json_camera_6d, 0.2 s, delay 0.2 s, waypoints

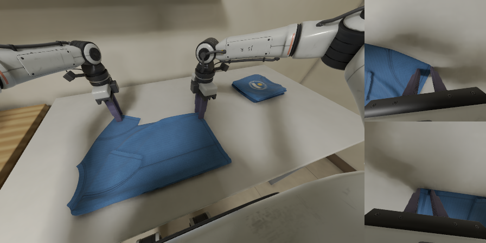R 78 -39 566, 0 68 73, 31 70 -65, 34. L -285 -26 554, 0 68 73, -31 -70 65, 34. Base. Head -18 47. Camera 1182, 0 -68 -73
{"right": {"position": [0.078, -0.039, 0.566], "rotation": [0.951, -0.223, 0.213, 0.308, 0.696, -0.649], "gripper": 0.034}, "left": {"position": [-0.285, -0.026, 0.554], "rotation": [-0.951, 0.227, -0.209, -0.309, -0.695, 0.649], "gripper": 0.034}, "base": [0.000, 0.000, 0.000], "head": [-0.313, 0.820]}

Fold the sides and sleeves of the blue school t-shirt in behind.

{"right": {"position": [0.078, -0.038, 0.567], "rotation": [0.951, -0.223, 0.213, 0.308, 0.695, -0.649], "gripper": 0.034}, "left": {"position": [-0.285, -0.025, 0.555], "rotation": [-0.951, 0.227, -0.210, -0.309, -0.695, 0.649], "gripper": 0.034}, "base": [0.000, 0.000, 0.000], "head": [-0.305, 0.816]}
